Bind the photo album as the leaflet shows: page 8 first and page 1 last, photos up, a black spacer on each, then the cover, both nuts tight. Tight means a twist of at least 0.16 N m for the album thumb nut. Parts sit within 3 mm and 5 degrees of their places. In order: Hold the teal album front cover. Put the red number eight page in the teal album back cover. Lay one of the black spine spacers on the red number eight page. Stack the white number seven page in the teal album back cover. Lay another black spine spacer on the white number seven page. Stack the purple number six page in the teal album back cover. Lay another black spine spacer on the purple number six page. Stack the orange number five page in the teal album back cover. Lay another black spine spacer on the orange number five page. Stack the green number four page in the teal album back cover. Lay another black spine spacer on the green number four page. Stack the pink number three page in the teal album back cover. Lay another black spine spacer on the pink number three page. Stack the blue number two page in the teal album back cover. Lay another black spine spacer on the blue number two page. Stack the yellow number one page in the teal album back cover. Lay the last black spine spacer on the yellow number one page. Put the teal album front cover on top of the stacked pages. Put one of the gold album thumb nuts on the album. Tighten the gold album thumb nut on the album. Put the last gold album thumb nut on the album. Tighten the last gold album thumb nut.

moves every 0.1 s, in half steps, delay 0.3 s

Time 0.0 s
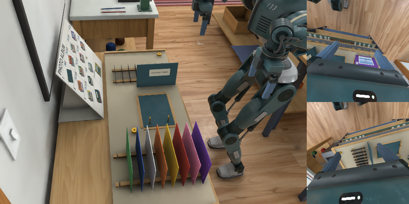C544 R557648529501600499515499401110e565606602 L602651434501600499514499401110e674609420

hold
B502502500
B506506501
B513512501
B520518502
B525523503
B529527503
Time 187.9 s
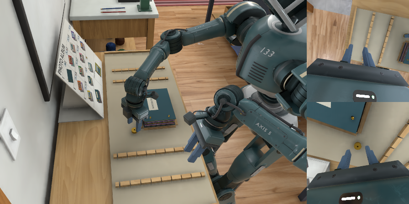C544 R490710431499600501567501425044e525649496 L536664364466592480482514597031e613626329

hold
hold
R500512502
R500524502
R500534502
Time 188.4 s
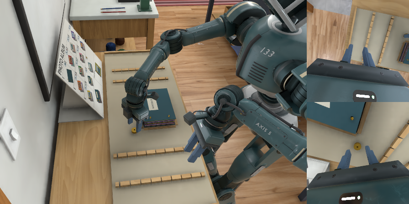C544 R491710431499600501566501425044e525649496 L536664364466592480482514597031e613626329

R502534500
R502526500
R500512500
hold
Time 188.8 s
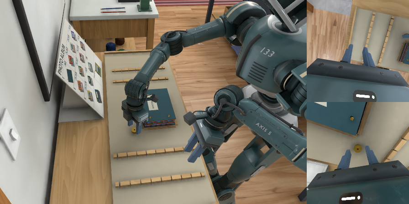C544 R491716431499600501566501425044e526652496 L536664364466592480482514597031e613626329

hold
R500500500500500500460
R500500500500500500460
R500500500500500500460
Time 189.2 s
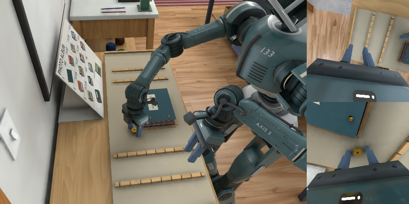C544 R491718431499600501566501425044e527653495 L536664364466592480482514597031e613626329

hold
hold
hold
hold
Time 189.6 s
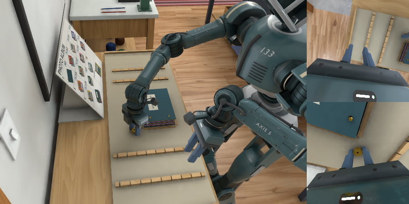C544 R491718431499600501566501425025e527653495 L536664364466592480482514597031e613626329

hold
R500480500
R502456500500498500500
R509438505500492500500
R522434513500486498500
R547456527500470498500
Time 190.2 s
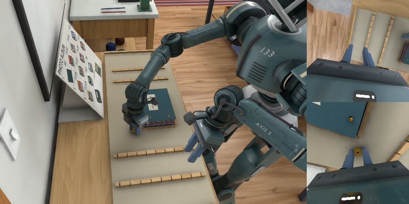C544 R491715431499600501567501425024e526651496 L536664364466592480482514597031e613626329

R566486535500458498500
R553498527500466500500
R526502514500482498500
R510504503
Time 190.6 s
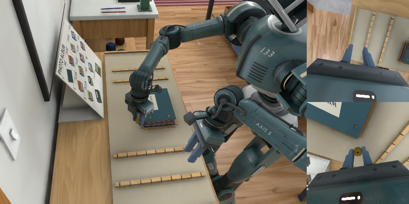C544 R499704435499600500579501438024e523647507 L536664364466592480482514597031e613626329

hold
R500500500
hold
hold
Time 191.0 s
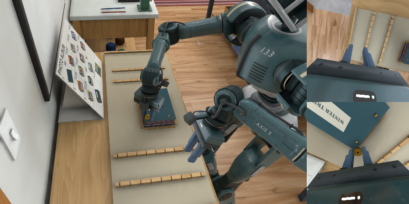C544 R504704438500600500586500448024e523647510 L536664364466592480482514597031e613626329

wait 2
R505500507
R510500515
R511504522
R511508522
R506512513
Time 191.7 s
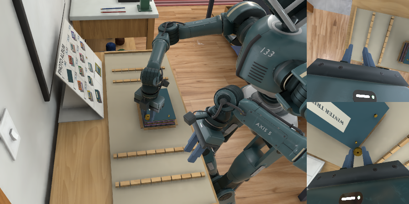C544 R505704439500600500586500448024e523648512 L536664364466592480482514597031e613626329

R501514504
R500510500
R500504498
hold
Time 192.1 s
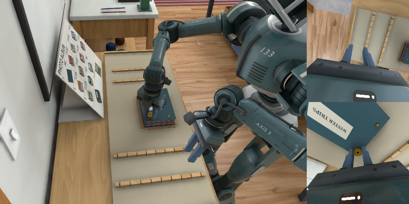C544 R506706442500600500586500448024e523649515 L536664364466592480482514597031e613626329

R500502500
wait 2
R500502500500522500500
R500502500500550500500
R500500500500580500500
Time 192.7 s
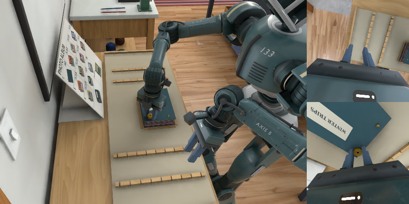C544 R507707442500600500586500448024e523649515 L536664364466592480482514597031e613626329

R500500498500602500500
R502500498498610502500
R502500498498612502500
R502500498498612500500
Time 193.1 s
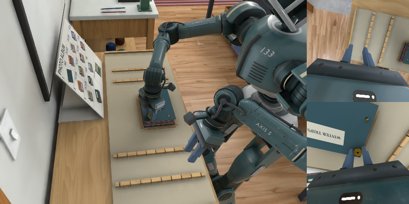C544 R506707442500600501544501410024e523650514 L536664364466592480482514597031e613626329

R502500498498612500500
R500500498498612500500e506522497
R501500496498614500500
R501500496498614502500
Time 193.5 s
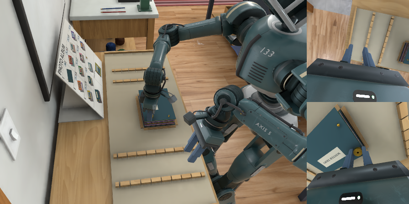C544 R506707442499600501462500408024e524653514 L536664364466592480482514597031e613626329

R501500496498612502500
R501500496496612501500
R501500496496610501500
R501500496498610502500
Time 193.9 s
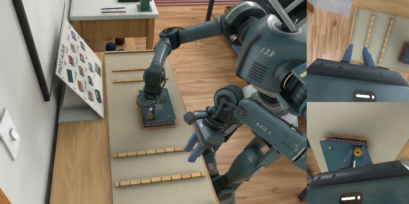C544 R507707443500600501405500470024e525657513 L536664364466592480482515597031e613626329

R501500496498612500500
R500498498498614500500e511526493
R502498498498612500500
R500498498498610500500
